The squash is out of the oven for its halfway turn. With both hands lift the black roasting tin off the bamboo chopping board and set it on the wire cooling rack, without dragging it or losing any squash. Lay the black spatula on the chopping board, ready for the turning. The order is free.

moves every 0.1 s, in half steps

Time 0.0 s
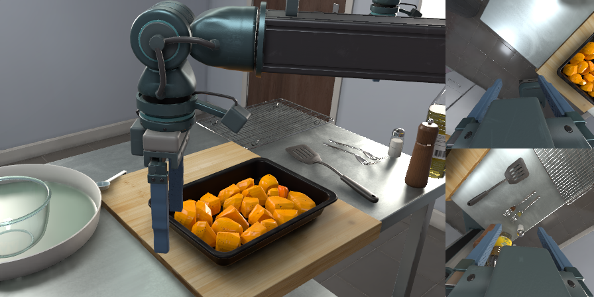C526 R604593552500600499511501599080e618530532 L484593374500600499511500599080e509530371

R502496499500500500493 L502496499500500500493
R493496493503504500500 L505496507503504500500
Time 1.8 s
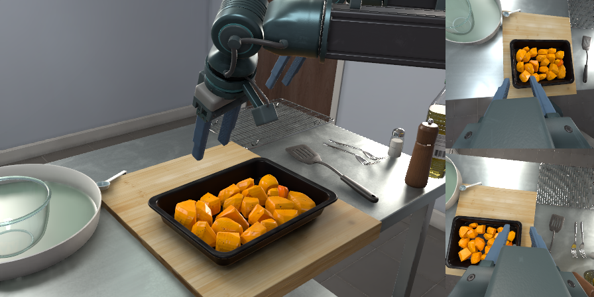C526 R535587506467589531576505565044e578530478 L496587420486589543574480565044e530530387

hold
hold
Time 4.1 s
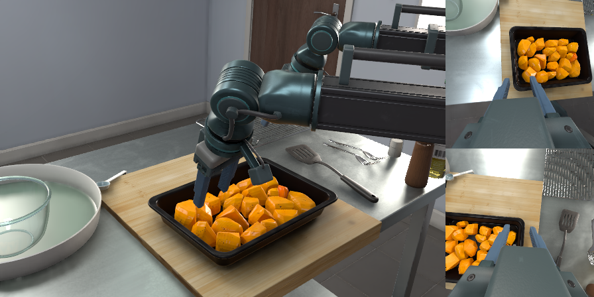C526 R533610505467590529576507565044e577554478 L497610420487590542574481564044e530554388

R502550499e498544501 L502550499e497544500
R502552499e497544502 L502550499e497544502
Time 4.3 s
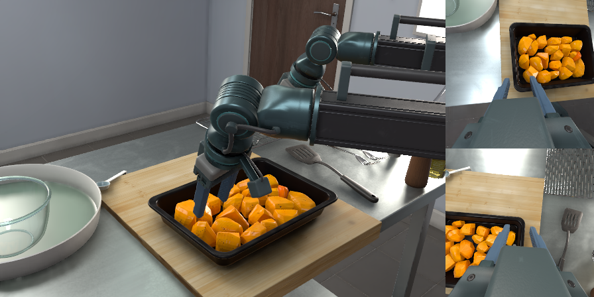C526 R533615505467590529576507565044e577559478 L497615420487590542574481564044e530559388

R503550500e498544501 L502550499e498544501
R503548500e500544500 L502548499e497544500
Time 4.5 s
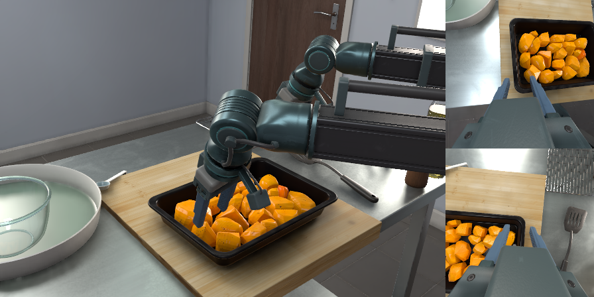C526 R533620505467590529576507565044e577564478 L497620420487590542574481564044e530564388

R503544498e502544499 L502544499e498544497
R503534498e504540495 L502532499e501540494
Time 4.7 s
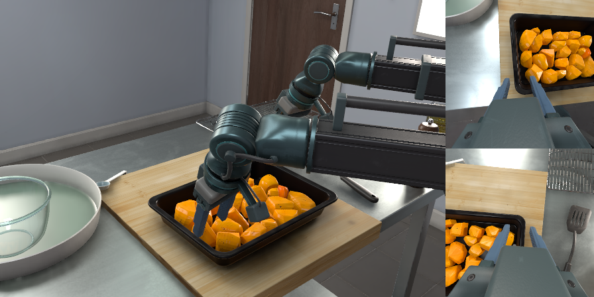C526 R533625505467589530576507565044e577569477 L497625420487589543575480564044e530569388

R502518499501500502500e502522499 L502518499e499522496
hold
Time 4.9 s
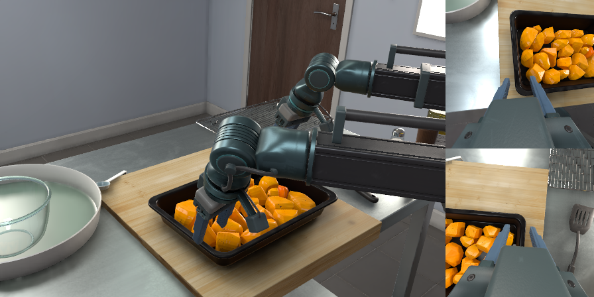C526 R533628505466589530576507565044e578572477 L497628420486589544575480564044e530572387

hold
hold
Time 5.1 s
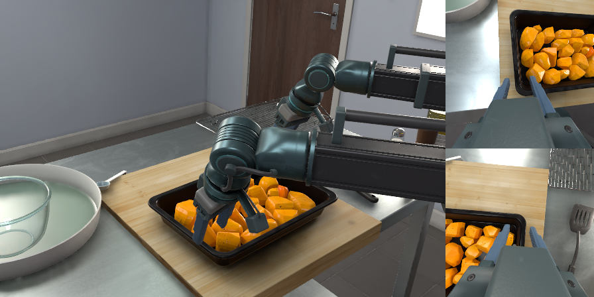C526 R533628505466589530576507565044e577572477 L497628420486589544575480564044e530572387

hold
hold
R502506499e500508500 L502506499e498508501
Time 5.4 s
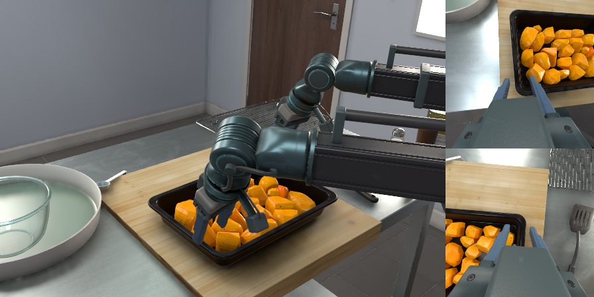C526 R533628505466589530576507565044e577572477 L497628420486589544575480564044e530572387

R502522499e500524500 L502522499e498524501
R502538499e498538501 L502538499e498538501
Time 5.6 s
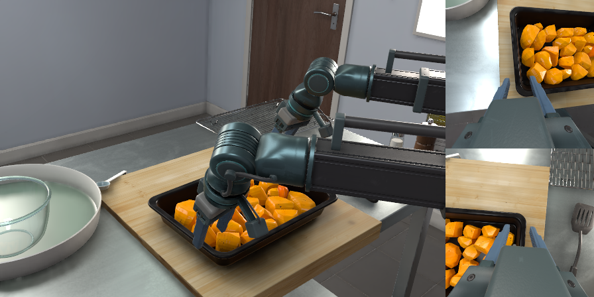C526 R533630505466589530576507565044e577574477 L497630420486589544575480564044e530574387

R502546499e498544501 L502546499e498544501
R502544499e500546500 L502544499e498546501
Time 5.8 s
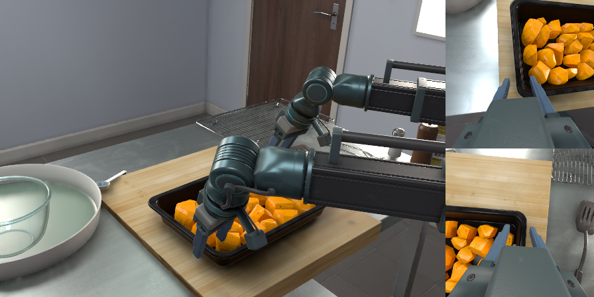C526 R533637505466589530576507565044e577579477 L497636420486589544575480564044e530579387

R502532499e500536500 L502532499e500536500
R502514499e500518500 L502516499e499518498
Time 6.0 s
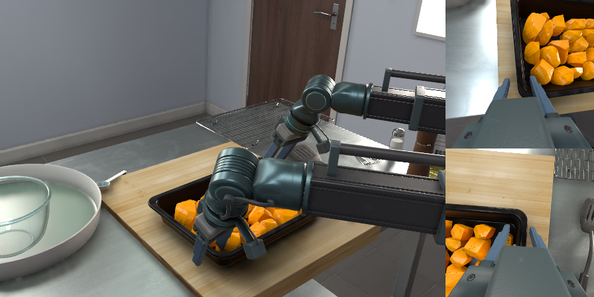C526 R533640505466589530576507565044e577584477 L497640420486589544575480564044e530584387

hold
hold
